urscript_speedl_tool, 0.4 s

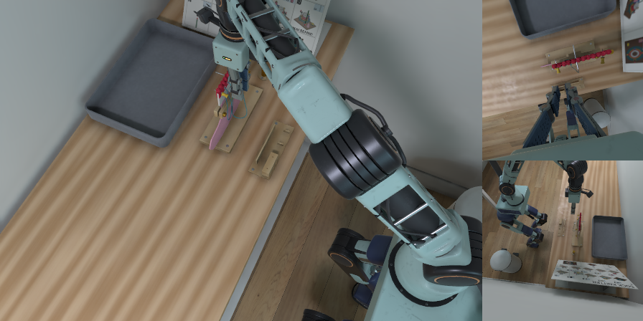R -22 804 581, 0 100 0, 42 0 91, 16. Base. Camera 1825, -2 89 45, 100 3 0

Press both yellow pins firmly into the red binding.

speedl(in_tool([0.010, 0.068, 0.031, -0.01, 0.25, 0.00]), a=5)
rq_move(152)
set_base([0.000, 0.000, 0.000])
